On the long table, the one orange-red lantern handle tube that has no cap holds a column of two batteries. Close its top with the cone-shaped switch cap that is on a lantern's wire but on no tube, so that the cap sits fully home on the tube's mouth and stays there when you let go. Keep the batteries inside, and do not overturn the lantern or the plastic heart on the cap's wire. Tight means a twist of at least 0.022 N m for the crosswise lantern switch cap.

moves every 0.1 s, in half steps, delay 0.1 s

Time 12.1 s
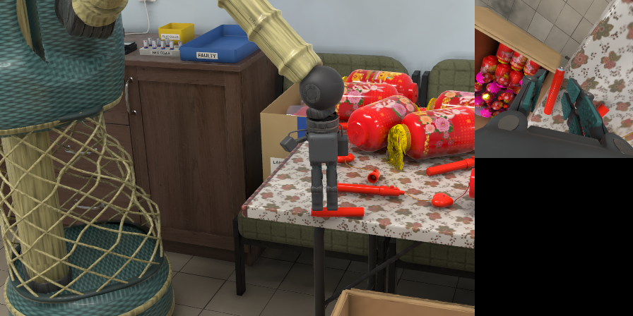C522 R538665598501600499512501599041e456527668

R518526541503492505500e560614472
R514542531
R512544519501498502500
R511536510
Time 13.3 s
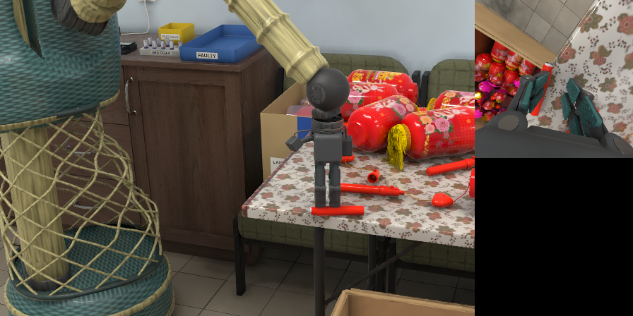C522 R540670605498600499508502600042e468540667

hold
R506524499
R501512497
hold
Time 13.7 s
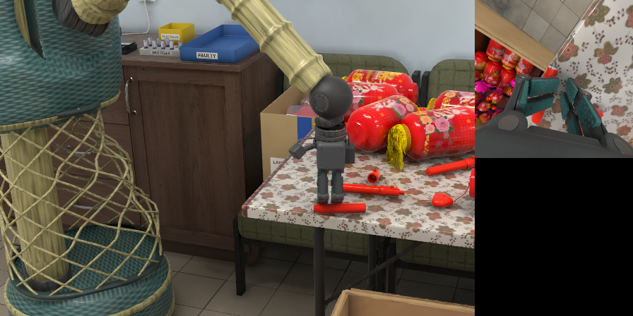C522 R541674606498600501507499600036e468543666

R498508501500500500506
R498506501
R499504503
R499500506
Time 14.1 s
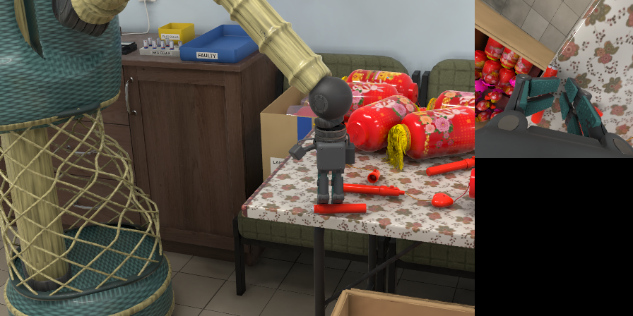C522 R541674606499600502507498600035e467543665

R498498508
R499496510
R498494513
R498492515
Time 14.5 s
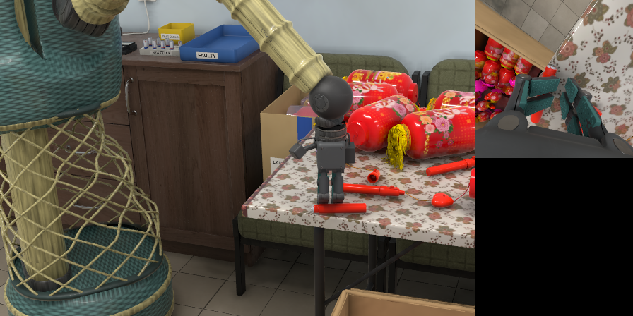C522 R541674607498600502507498600036e467541667

R499490517
R497490518
R497490518
R498490515
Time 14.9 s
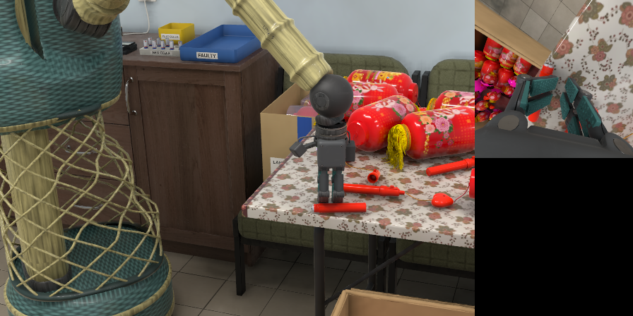C522 R541673609498600502507498600037e467537669

R497490514
R497488511
R499484510
R500482507
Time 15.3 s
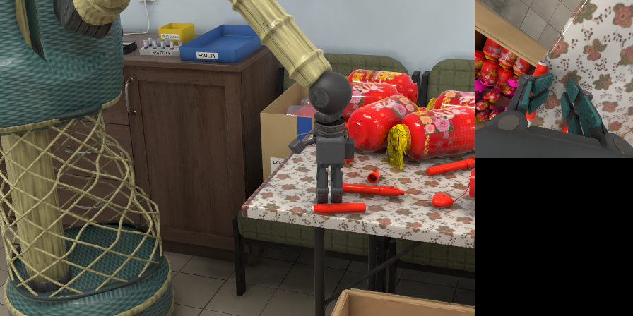C522 R541672610498600502507498600039e466533671

R500480504500500500510
R502478499500500500503
R502480492499500498500
R504486483e519560477
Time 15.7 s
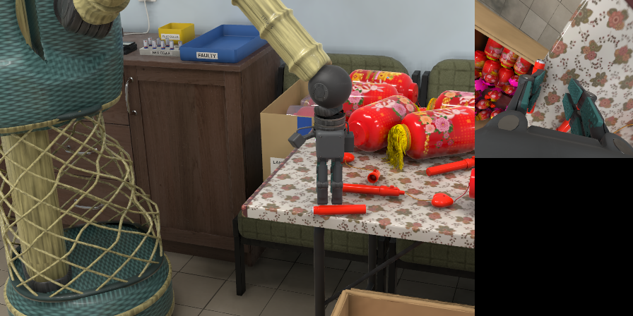C522 R541668610498600502508498600052e465530672

R504492479499502498500e529568478
R505498481
R504504483497500499500
R504504491
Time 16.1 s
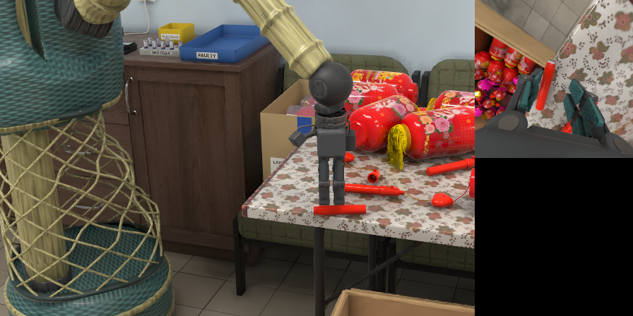C522 R542666604499600502509499600046e467530673

R503504498499500498500
R503504505
hold
hold
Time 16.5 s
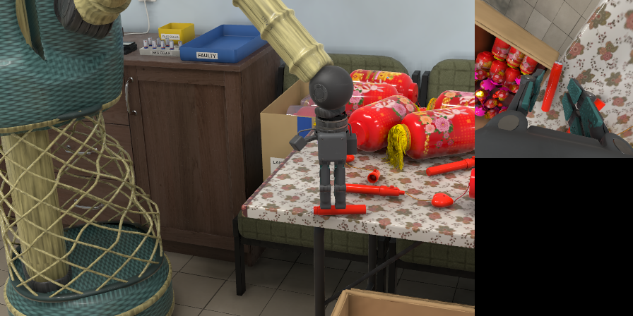C522 R542667602500600501509499600045e467531672

R502498508500498500496
R502502508500496500500
R504506507497494499500
R504510507497494499500
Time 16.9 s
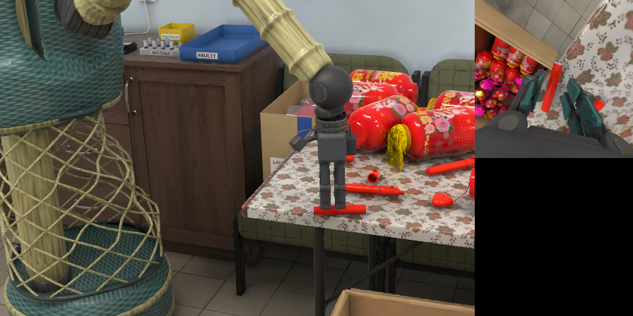C522 R542667602500600501509499600041e466531672

R505512509
R504512510
R502512508
R504512510
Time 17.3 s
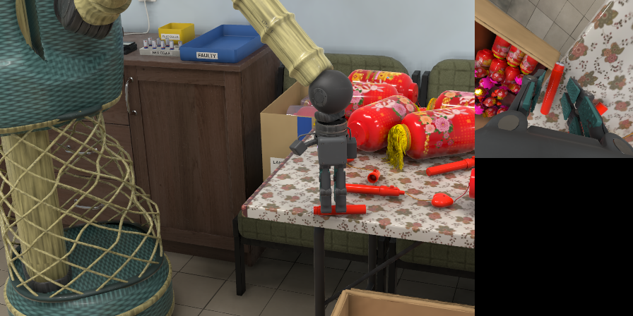C522 R542670601501600500507500600041e467532672

R505510509
R505510509
R505510509
R504508510
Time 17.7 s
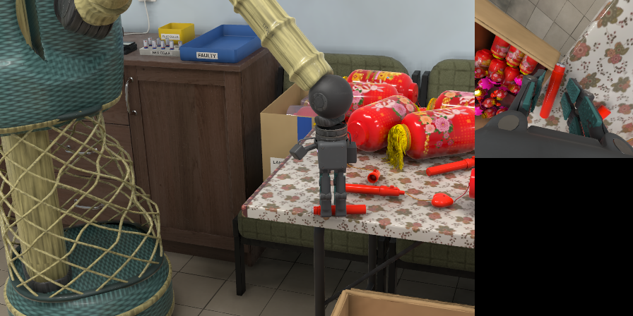C522 R542672601501600500507500600041e467533671

R504508510
R505510509
R505510509
R490494504499500498500
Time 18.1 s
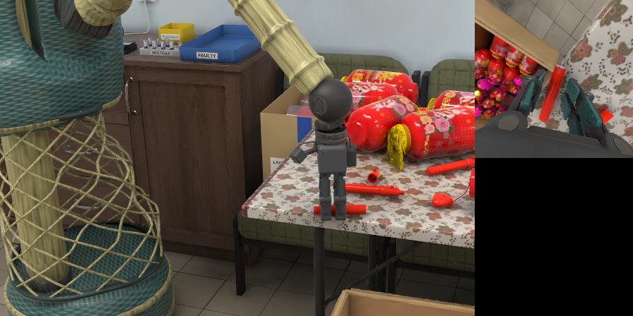C522 R542674601500600500507500600042e468534671

R490494504
R500498507500500500500
hold
R507502507
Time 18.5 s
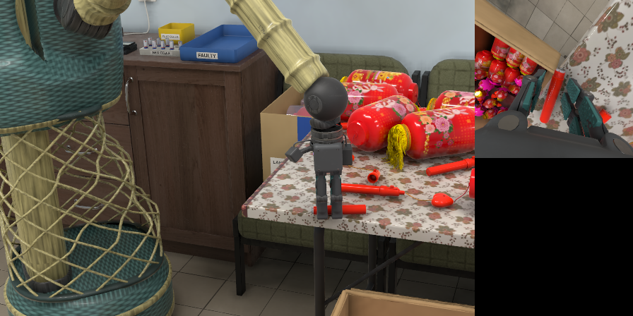C522 R540673601501600500507500600041e467533671

hold
hold
hold
R504500510
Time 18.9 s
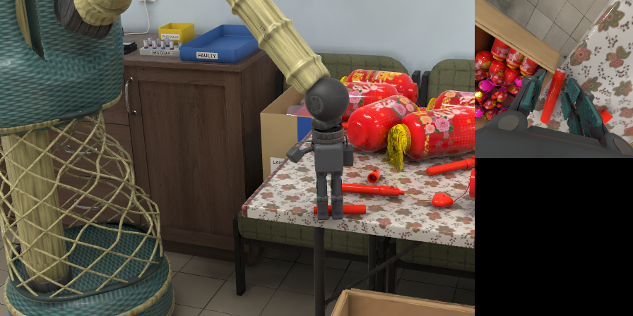C522 R540673601501600500508500600041e467533671

hold
hold
hold
hold
hold
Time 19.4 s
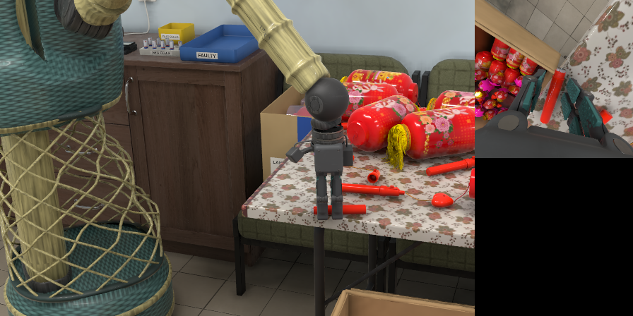C522 R540673601501600500508500600041e467533671

R508498509500496500500
R511496510501496502500
R513498513
R513502513
R513502513
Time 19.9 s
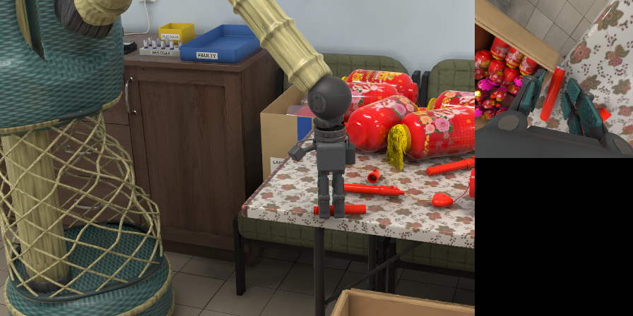C522 R541672601500600500507500600041e467533671

R512500512
hold
hold
hold
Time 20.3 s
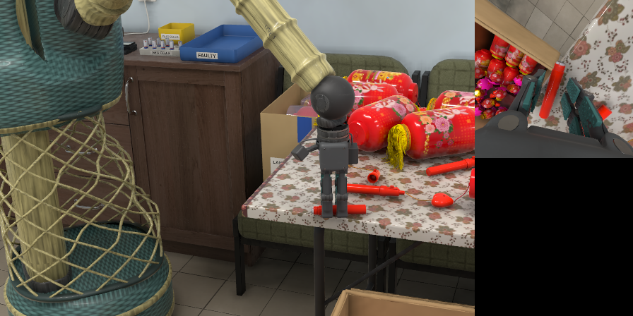C522 R542672602500600500507500600041e468534672

R506500510500498500460
R506502510500498500460
R505502511500498500460
hold
hold
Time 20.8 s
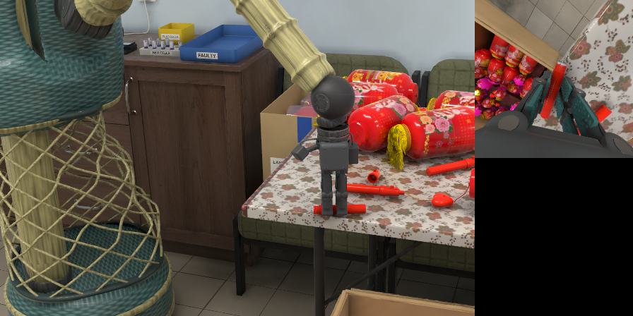C522 R542672602500600500507500600020e468533672

hold
R505498509
R505492509
R507484512500500500500
R509478515498502501500
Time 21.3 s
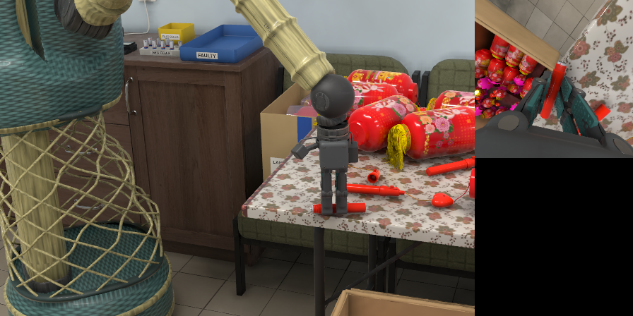C522 R542671602500600500507500600020e468533672

R510476517497508499500
R510482517497518499500
R510484517496526498500
R513486518496530498500
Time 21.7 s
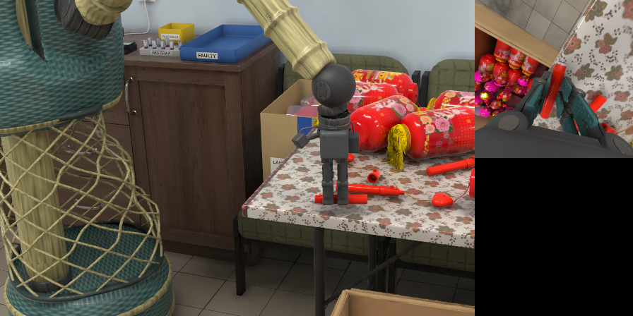C522 R544667603500600498518502598020e469529675

R516486518496532498500
R514488519496532498500
R515490521496534498500
R518490522495534496500
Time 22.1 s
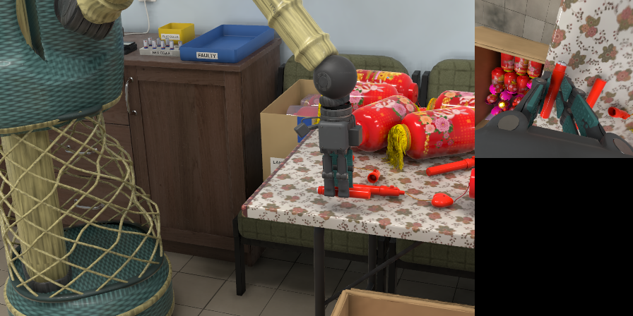C522 R546663605502600495542504591020e473525682

R519492523495534496500
R516494523496534498500
R516494523496534498500
R518496522496534498500
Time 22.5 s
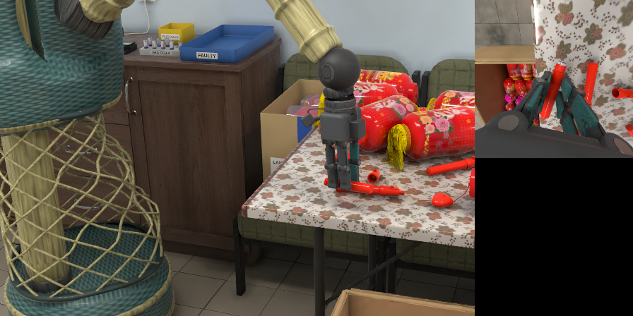C522 R549661609502600491565506576020e479523690

R519498523496536498500
R519500523496536498500
R518500522496534498500
R517500520495534496500
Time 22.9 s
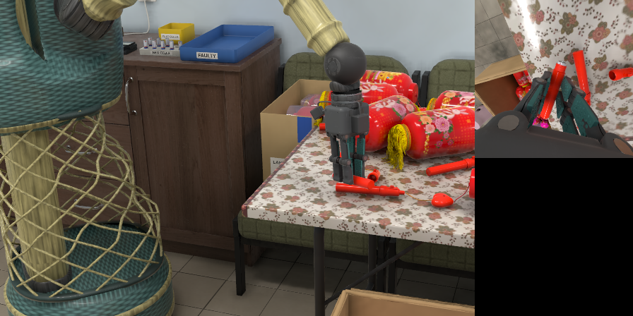C522 R552660613501599487584507554020e486524699

R517502520495534496500
R518504522496534498500
R515506521496534498500
R514506519496536498500
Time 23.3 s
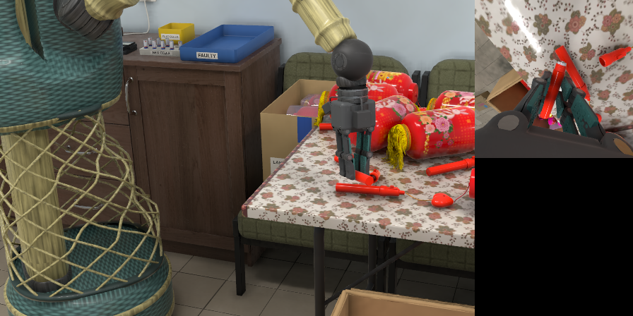C522 R556659618499599483595506530020e493526707

R513508518496536498500
R515508517496536498500
R514510515496534498500
R513512513496534498500
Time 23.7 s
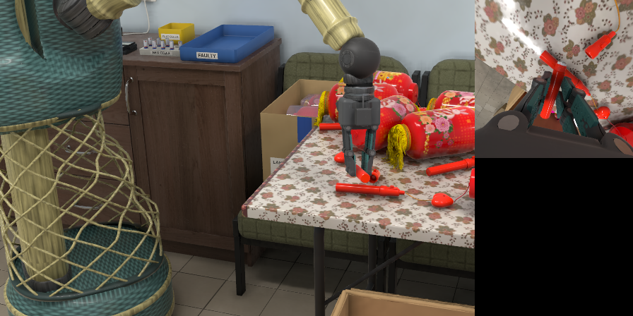C522 R559660622496598480600505502020e500532715

R512512512495534496500
R511514510495534496500
R509514506496532498500
R508512505497528499500
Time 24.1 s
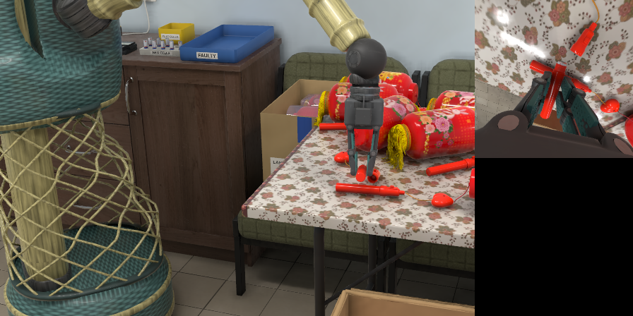C522 R561661625493597478597502476020e506539721

R507512503499524498500
R506510501498518497500
R502512503499512498500
R502508508
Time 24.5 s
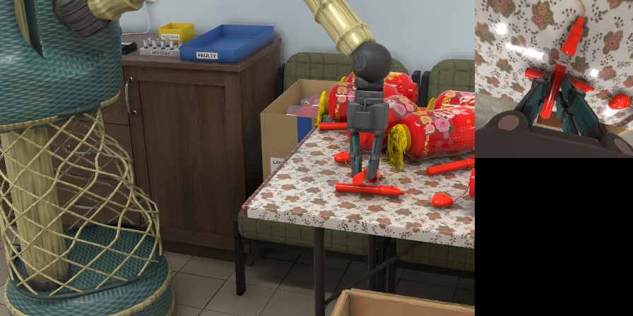C522 R562664625490597478592500460020e510545724

R501502509
hold
R497494507
hold
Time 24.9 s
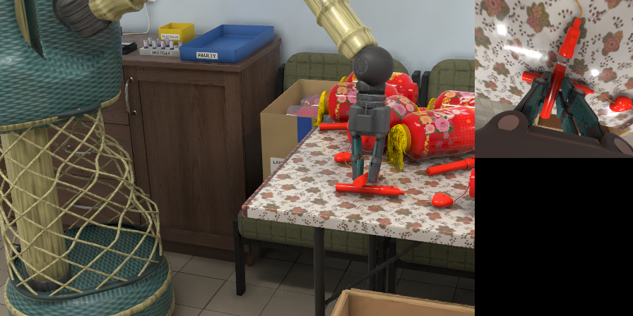C522 R563665626490597478591500459020e511545725

hold
hold
hold
R498496504
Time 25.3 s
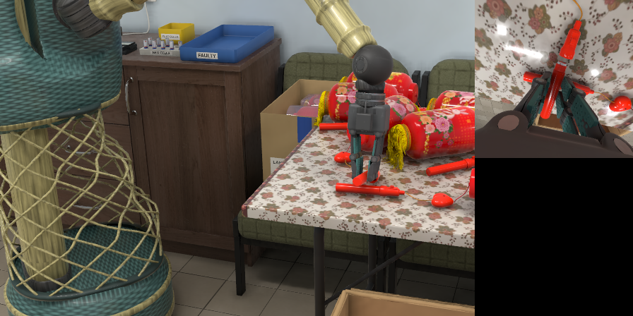C522 R563665626490597478591500459020e510544726

R498496504
hold
hold
hold
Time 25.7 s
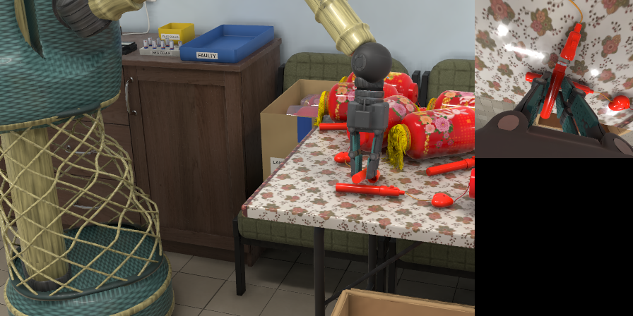C522 R562664627490597478591500459020e510544726

R501504497498500501500
hold
R502504499497502502500
R501502502494502501500
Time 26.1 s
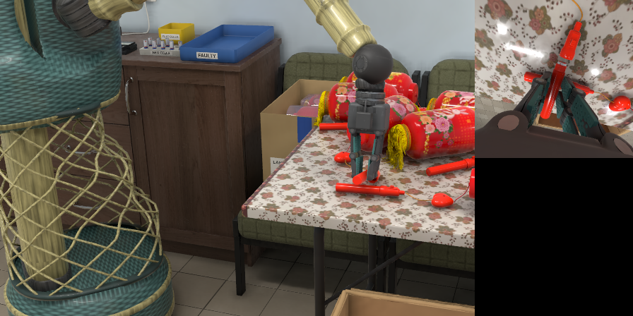C522 R563665627489597477591500459020e511546726

R502500503490500504500
R503500505489500505500
R502500508490502504500
R500500507492502502500
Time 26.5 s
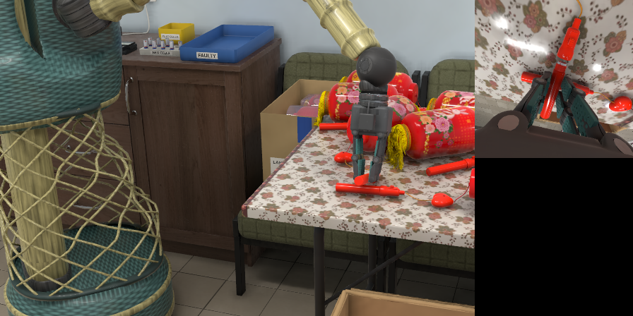C522 R564666627487595471591500458020e514549731

R501498506495500503500
R500498504497500502500
hold
hold
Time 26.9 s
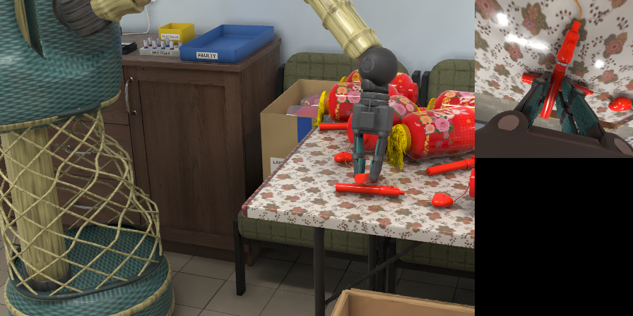C522 R564666628485593467591500458020e515551735

hold
hold
hold
hold
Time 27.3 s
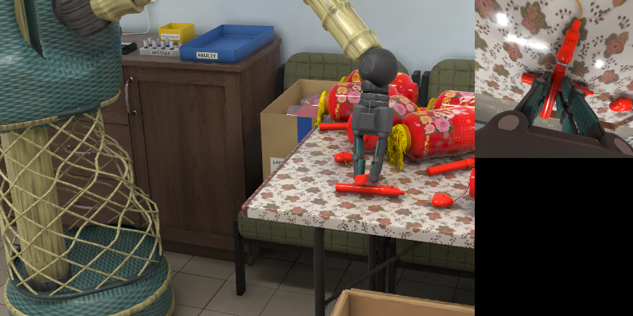C522 R564666627485593468591500458020e515552734

R499494503
R499494503
hold
hold
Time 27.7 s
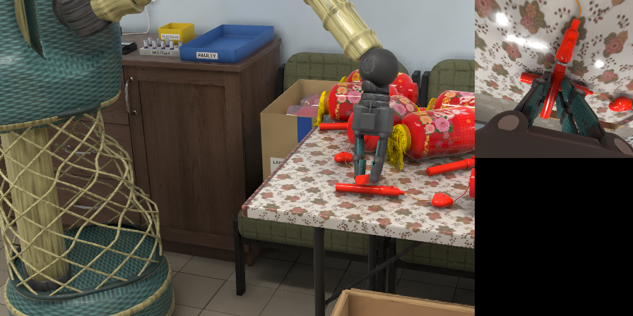C522 R564666627485593468591500458020e515552734

hold
hold
hold
hold
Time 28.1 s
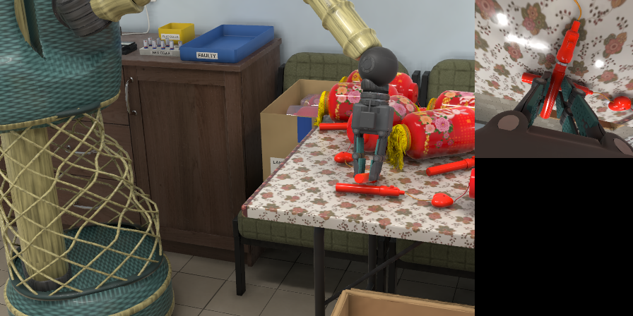C522 R564666628485593467591500458020e515552734

hold
hold
hold
hold
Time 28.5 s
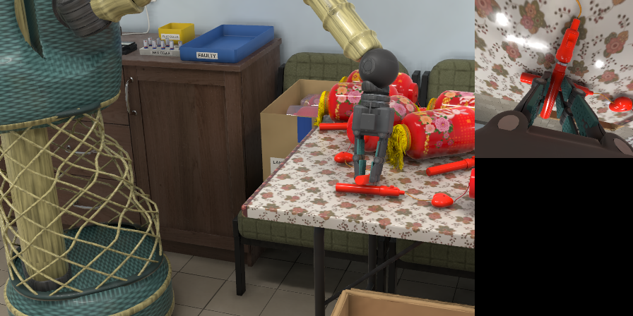C522 R564666627485593468591500458020e515552733

hold
hold
hold
hold
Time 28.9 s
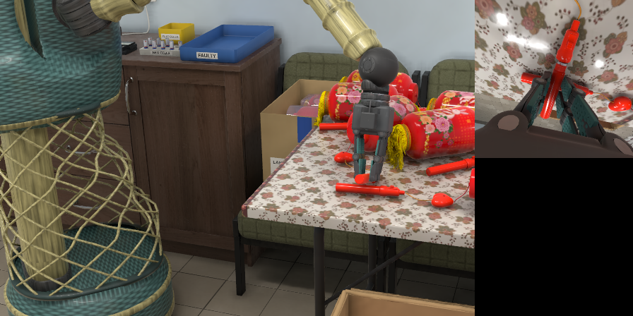C522 R564666627485593467591500458020e515552734

hold
hold
hold
hold
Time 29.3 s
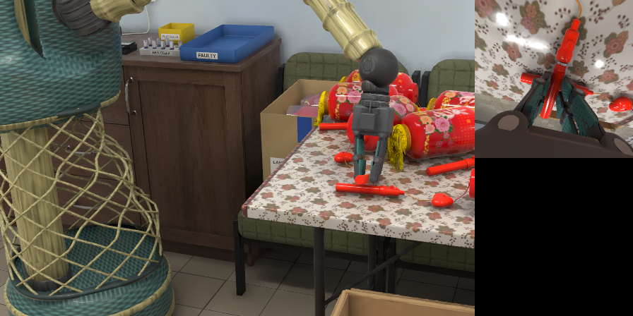C522 R564666627485593468591500458020e515552733

hold
hold
hold
hold
hold
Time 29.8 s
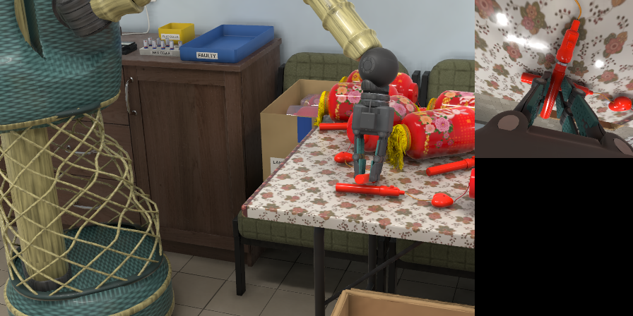C522 R564666627485593467591500458020e515552734

hold
hold
hold
hold
R498498504
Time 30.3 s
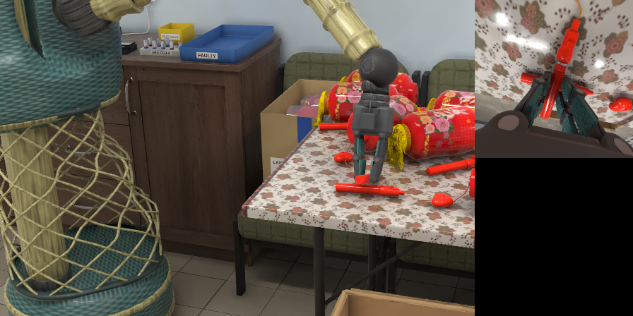C522 R564666627485593468591500458020e515552733

R499500506
R501500506
R501500506
R501500506
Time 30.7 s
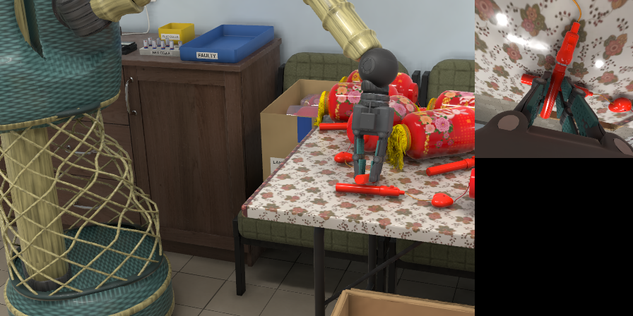C522 R564666628485593468591500458020e516552734

R501498506
R501498506
R501500506
R500500507
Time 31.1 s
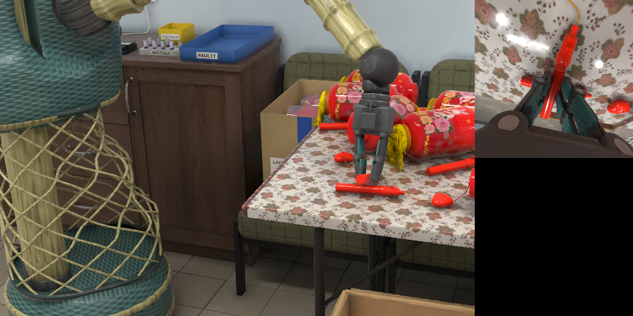C522 R565667629485593468591500458020e516553735

R501498509502500499500
R502494508503500498500
R502492508503500498500
R502492508503500498500
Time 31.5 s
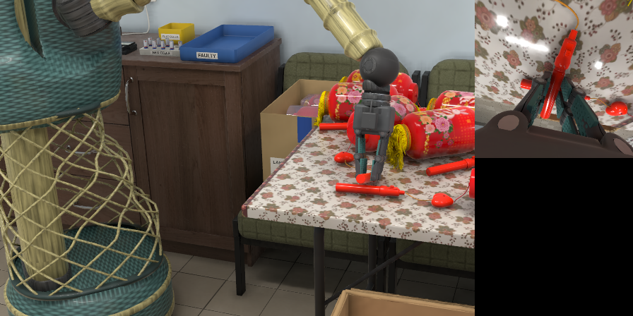C522 R565667630486594469591500458020e516552735

R504494510503500498500
R501498509506500499500
R501500509
R502500508503500498500
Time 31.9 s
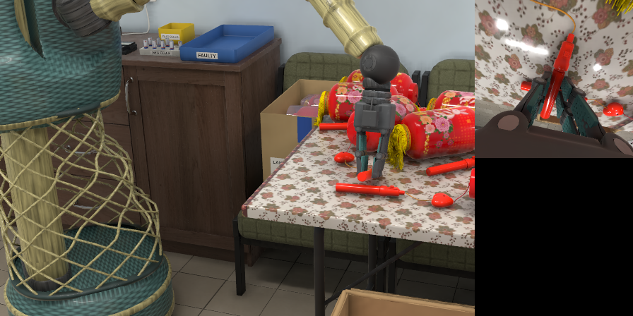C522 R566666632487595472591500458020e515550734

R504498510503500498500
R502498511505500497500
R502498511505500497500
R504498510503500498500
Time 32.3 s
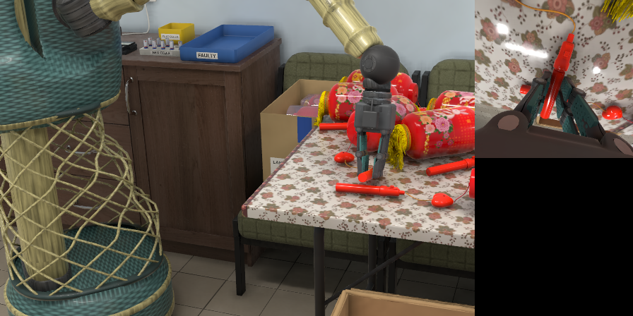C522 R567667634488596475591500458020e514549732

R504500510503500498500
R504500510503500498500
R502498508506500499500
R502498508
